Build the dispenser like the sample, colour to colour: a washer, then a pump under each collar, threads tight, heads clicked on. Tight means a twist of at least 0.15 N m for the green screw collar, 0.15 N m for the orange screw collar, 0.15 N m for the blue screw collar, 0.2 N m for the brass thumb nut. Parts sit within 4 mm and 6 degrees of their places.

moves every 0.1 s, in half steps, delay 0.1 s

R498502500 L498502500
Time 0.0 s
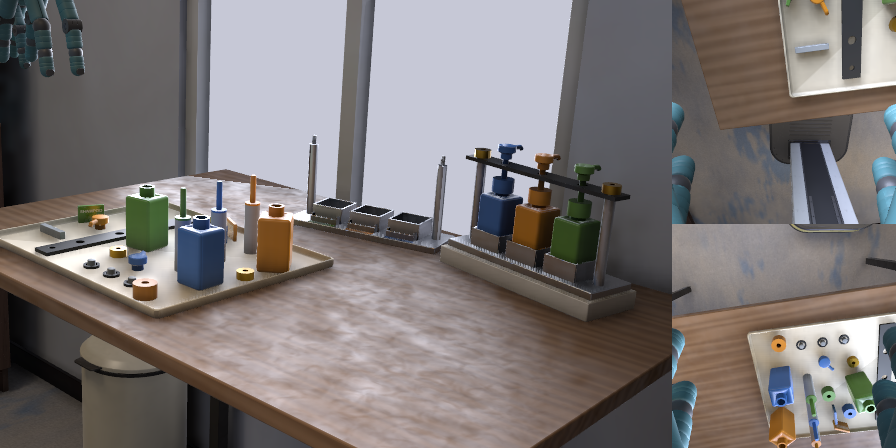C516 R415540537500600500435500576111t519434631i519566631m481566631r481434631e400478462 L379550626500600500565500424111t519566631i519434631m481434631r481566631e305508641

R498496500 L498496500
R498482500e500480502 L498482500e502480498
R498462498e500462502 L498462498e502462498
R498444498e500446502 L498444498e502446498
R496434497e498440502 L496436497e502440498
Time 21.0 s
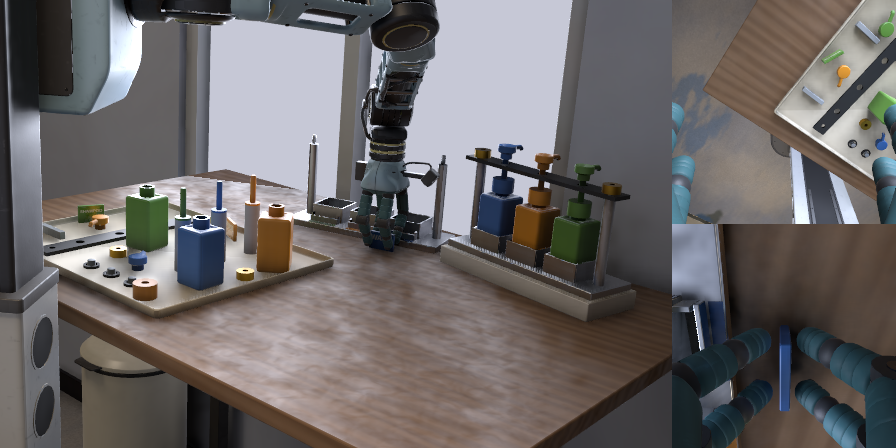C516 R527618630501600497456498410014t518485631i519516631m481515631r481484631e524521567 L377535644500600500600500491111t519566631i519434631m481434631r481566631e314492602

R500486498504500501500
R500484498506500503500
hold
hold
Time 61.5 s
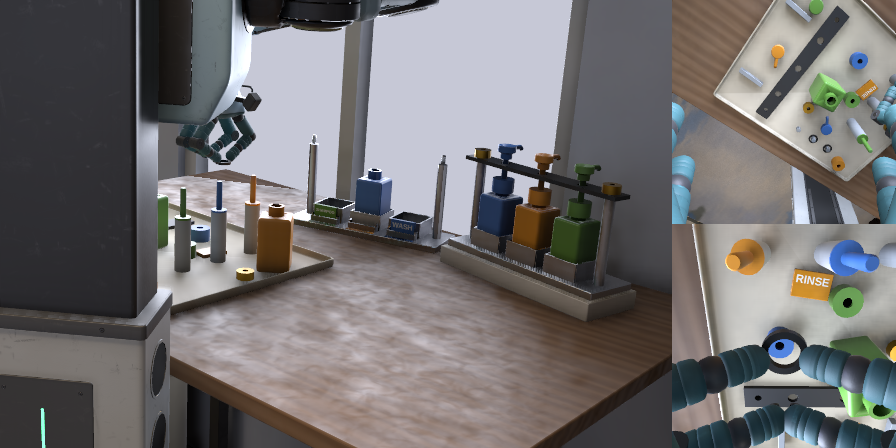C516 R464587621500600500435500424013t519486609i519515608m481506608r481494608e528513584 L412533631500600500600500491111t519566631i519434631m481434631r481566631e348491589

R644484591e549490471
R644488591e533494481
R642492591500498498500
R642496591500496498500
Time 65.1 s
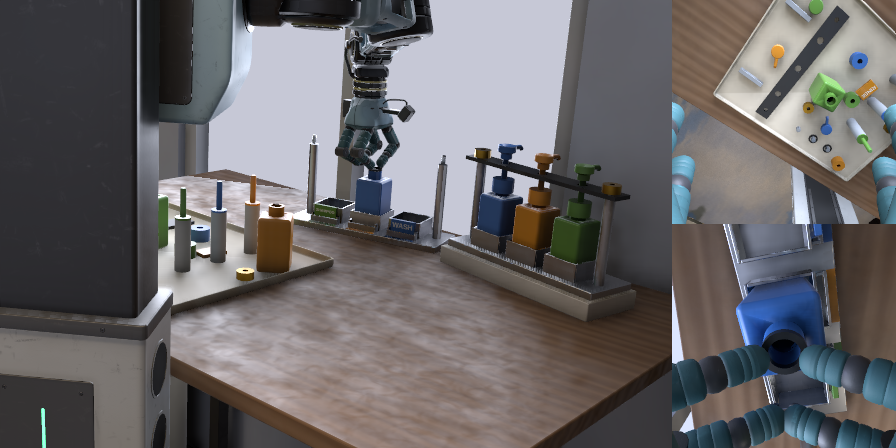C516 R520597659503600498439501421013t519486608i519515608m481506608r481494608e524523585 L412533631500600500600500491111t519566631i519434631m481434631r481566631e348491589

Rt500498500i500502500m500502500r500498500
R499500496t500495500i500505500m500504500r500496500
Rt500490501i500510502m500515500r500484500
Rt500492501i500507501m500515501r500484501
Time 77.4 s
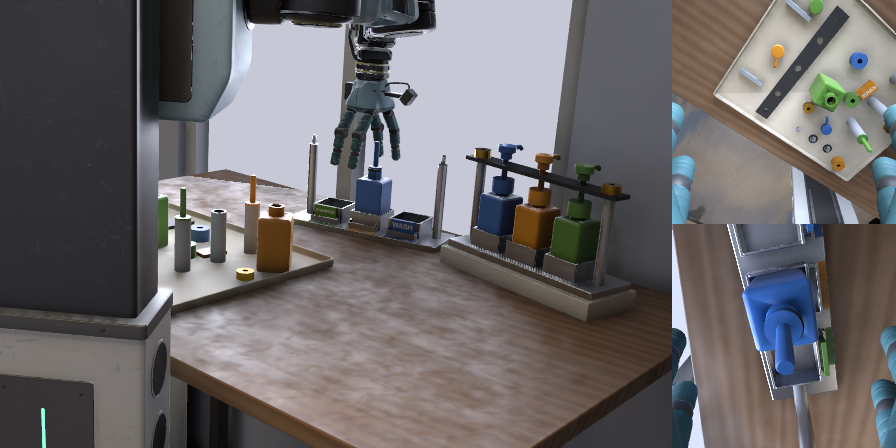C516 R519589659500600498441498419098t519443631i519558632m481558632r481442632e526520584 L412533631500600500600500491111t519566631i519434631m481434631r481566631e348490589

R399494448502442502500t500511500i500489500m500490500r500511500e535476483
R371508433502426502500t500512500i500488500m500489500r500512500
R356520425500416502500t500512500i500488500m500488500r500512500
R350528422500414502500t500512500i500489500m500489500r500511500
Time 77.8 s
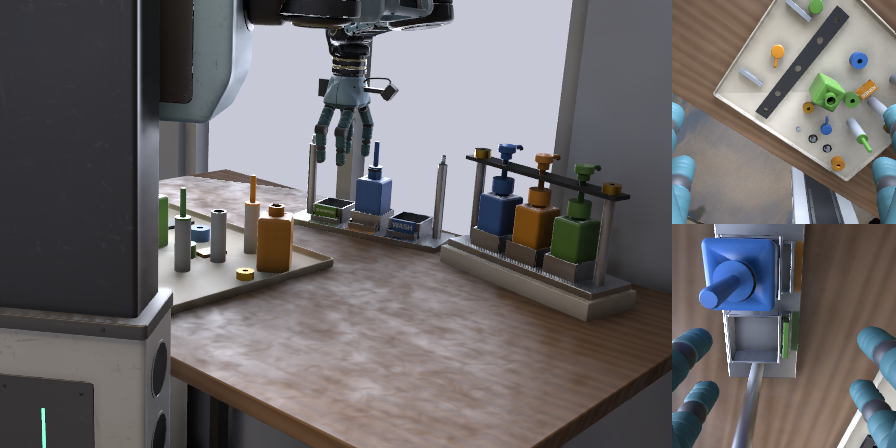C516 R504589652500600499466499406075t519455631i519547631m481547631r481453631e531517582 L412533630500600500600500491111t519566631i519434631m481434631r481566631e348491589

R348534421500412502500t500512500i500489500m500489500r500512500
R348540423500412502500t500512500i500489500m500488500r500512500
R348542423500414502500t500512500i500488500m500488500r500512500
R352546424502414502500t500507500i500488500m500488500r500512500
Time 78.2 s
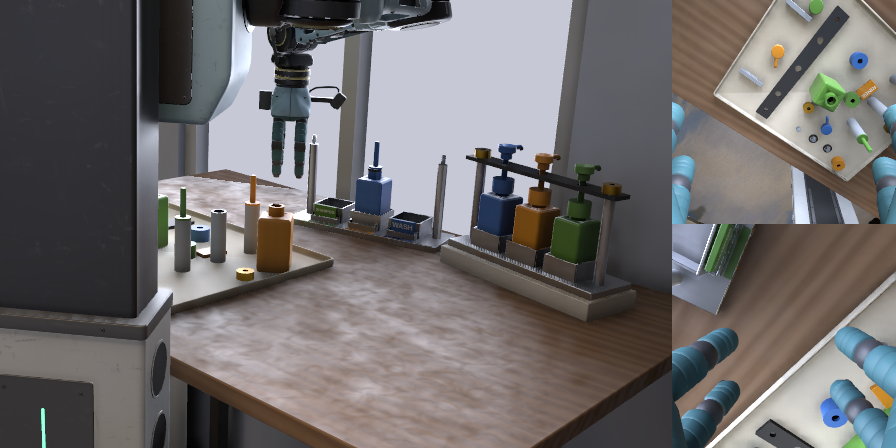C516 R481594640501600499514499401048t519469631i519534631m481534631r481467631e527518584 L412533631500600500600500491111t519566631i519434631m481434631r481566631e348491589

R354550424502416502500t500505500i500493500m500495500r500505500
R371552433502426502500t500503500i500494500m500494500r500506500
R395550445500440502500t500503499i500496499m500496499r500504499
R431540463500460500500t500506498i500490497m500490497r500510497
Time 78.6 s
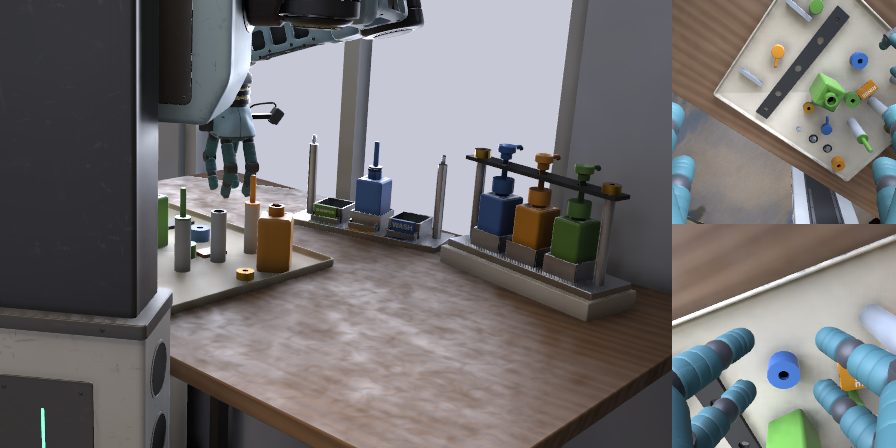C516 R458601629500600500555500416032t519476631i519525631m481526631r481475631e516523588 L412533631500600500600500491111t519566631i519434631m481434631r481566631e348491589

R463526478500478500500t500502500i500496499m500497499r500503499
Rt500505499i500492498m500492498r500508498
Rt500498501i500503501m500502501r500497501
hold
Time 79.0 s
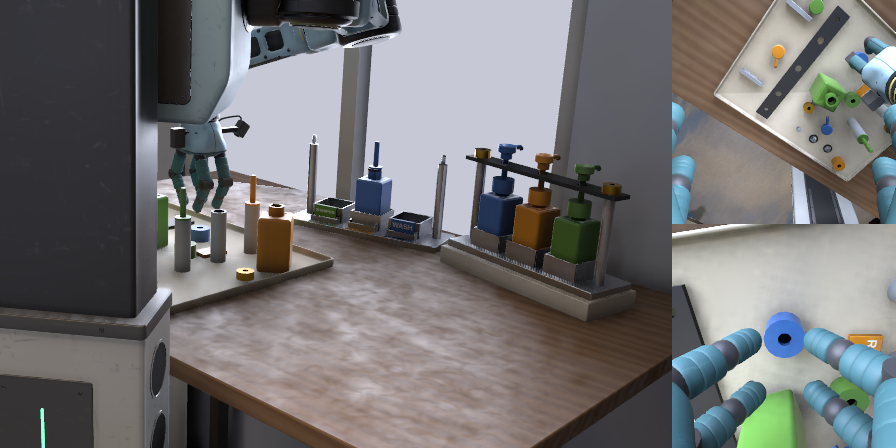C516 R451606625501600500566499425020t519481630i519518630m481519630r481482629e513524588 L412533631500600500600500491111t519566631i519434631m481434631r481566631e348491589

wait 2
Rt500499500
R502500498
R504500499
hold
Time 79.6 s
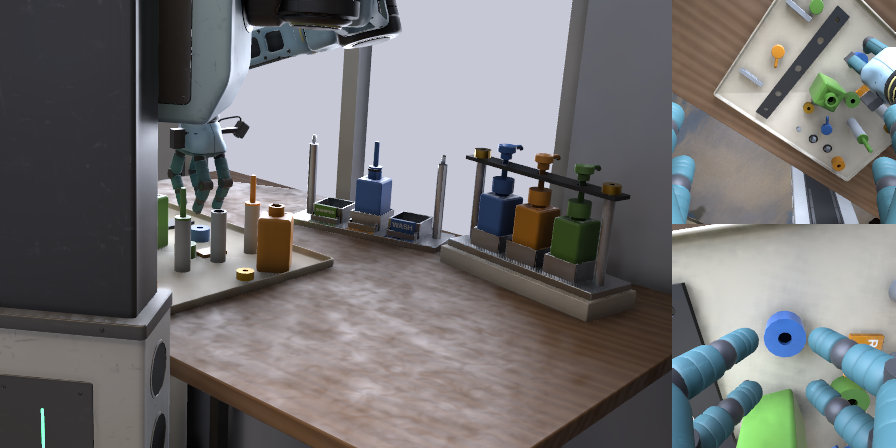C516 R452605625500600500566500425028t519478631i519522631m481522631r481478631e513524588 L412533631500600500600500491111t519566631i519434631m481434631r481566631e348491589

hold
hold
R500520498
R500540498
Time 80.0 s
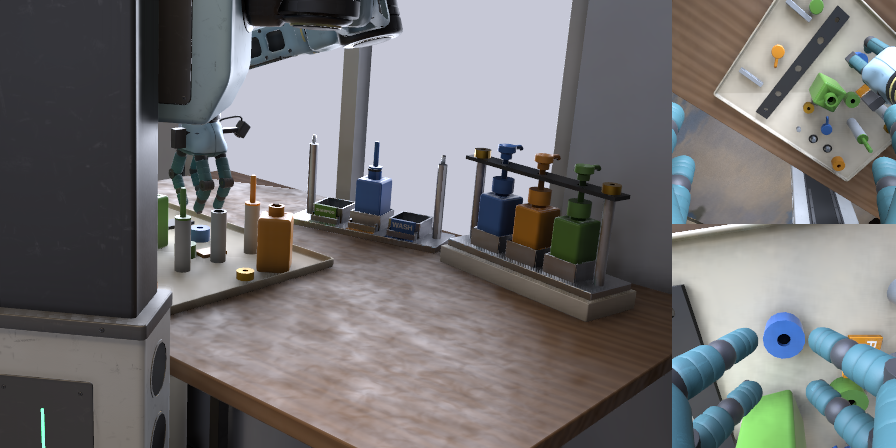C516 R452606625500600500566500425028t519477631i519522631m481522631r481478631e513525588 L412533631500600500600500491111t519566631i519434631m481434631r481566631e348491589

R500556498
R503560496
R503552496
R503540496
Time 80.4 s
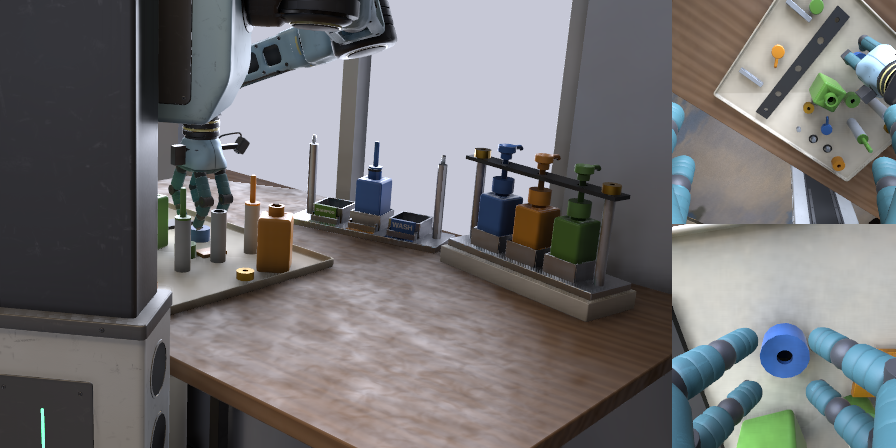C516 R452614625501600500566499425028t519477631i519522631m481522631r481478631e511529588 L412533631500600500600500491111t519566631i519434631m481434631r481566631e348491589

R500524498
hold
R500506498
hold
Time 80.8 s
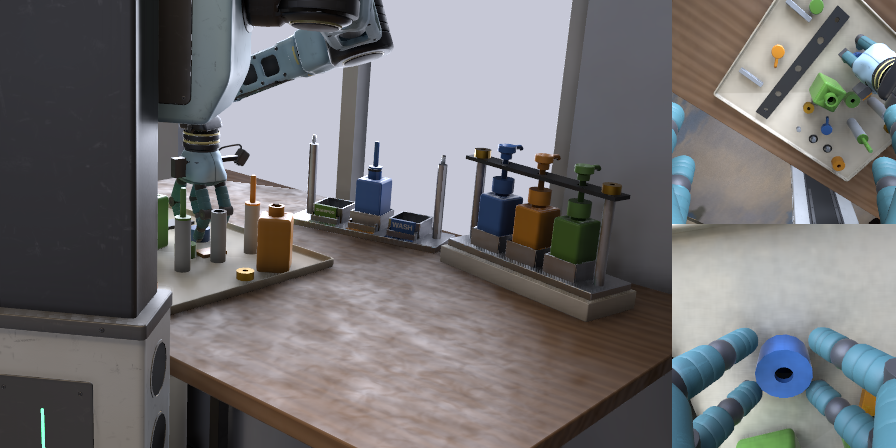C516 R452617625500600500566500425028t519477631i519522631m481522631r481478631e510531588 L412533631500600500600500491111t519566631i519434631m481434631r481566631e348491589

hold
hold
Rt500511500i500489500m500489500r500511500
hold
Rt500504500i500497500m500497500r500503500
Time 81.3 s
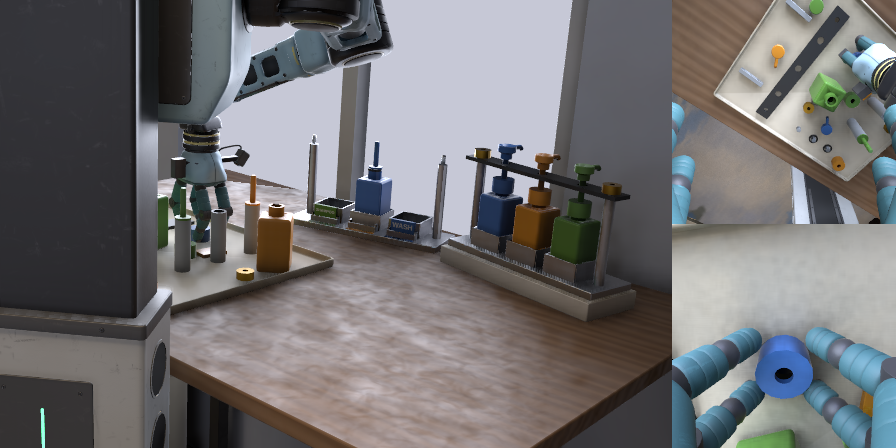C516 R452617625500600500566500425014t519485631i519515631m481515631r481485631e510531587 L412533631500600500600500491111t519566631i519434631m481434631r481566631e348491589

Rt500505498i500491497m500491497r500509497
Rt500512494i500480491m500480491r500519491
Rt500519490i500471483m500470483r500529483
R508490501500492502500i500473484r500528484
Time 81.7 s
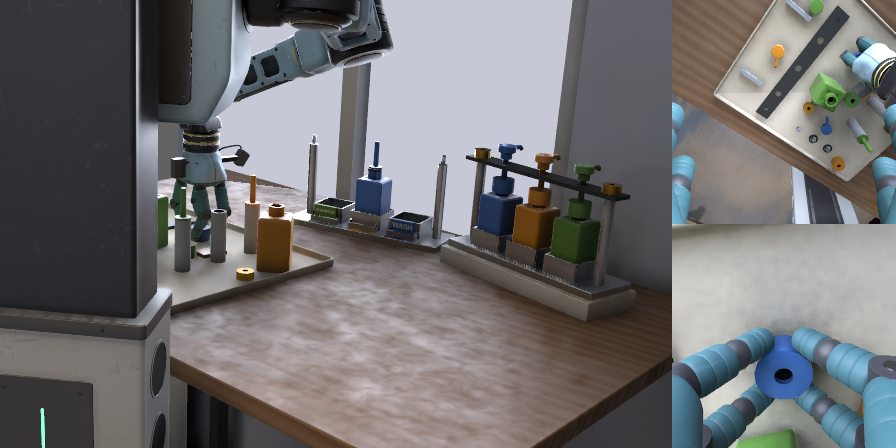C516 R452617625500600500566500425006t519488629i519511630m481512630r481487630e510531587 L412533631500600500600500491111t519566631i519434631m481434631r481566631e348491589

R521468505500480502500i500475485
R548444518500458500500t499513494i500476486
R580426531502432500500
R607418543502408500500
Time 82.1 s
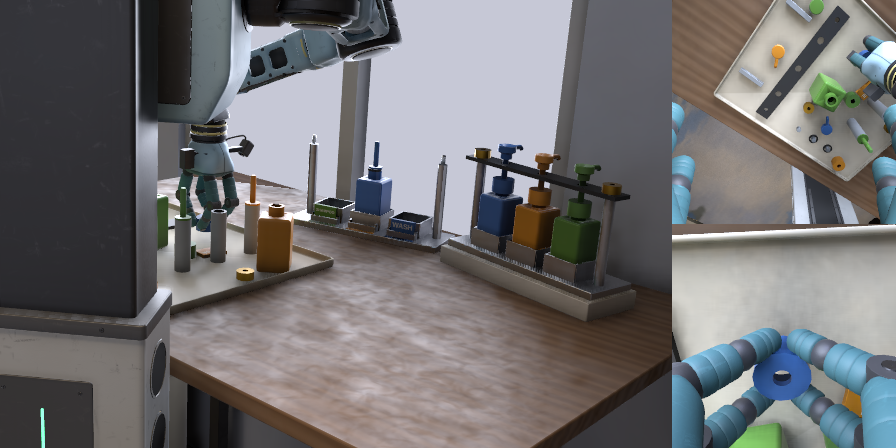C516 R460609629500600500582500443002t520491628i519510629m481511630r481488630e516527587 L411533631500600500600500491111t519566631i519434631m481434631r481566631e348491589

R624416550500394500500
R630418551500386500500
R631420553500384500500
R633422553500382498500
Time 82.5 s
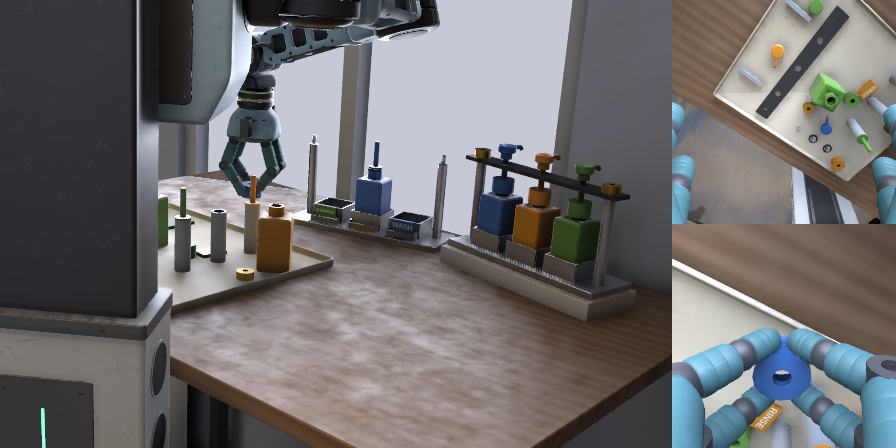C516 R477597636499600500600501492002t520491628i519510629m481511630r481488630e529519583 L412533631500600500600500491111t519566631i519434631m481434631r481566631e348491589

R635424554500380498500
R635426554500380498500
R635428554500378498500
R635430554500378498500
